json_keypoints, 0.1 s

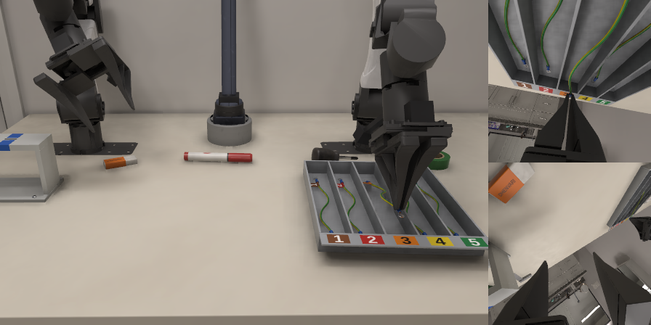R 213 -197 123, 59 46 -67, -18 88 45, 75. L 407 238 60, 56 -1 -83, -1 100 -1, 5. Camera 924 21 344, -92 1 -40, 1 100 0
{"right": {"points": [142.6, -251.4, 203.0, 221.9, -238.3, 102.0, 205.1, -154.9, 144.3]}, "left": {"points": [340.2, 238.6, 159.5, 407.1, 250.3, 59.8, 407.3, 225.5, 60.1]}}

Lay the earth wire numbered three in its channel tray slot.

{"right": {"points": [142.5, -251.4, 202.9, 221.8, -238.2, 101.9, 205.0, -154.9, 144.3]}, "left": {"points": [340.4, 238.8, 132.9, 406.3, 250.5, 32.5, 406.4, 227.0, 32.6]}}
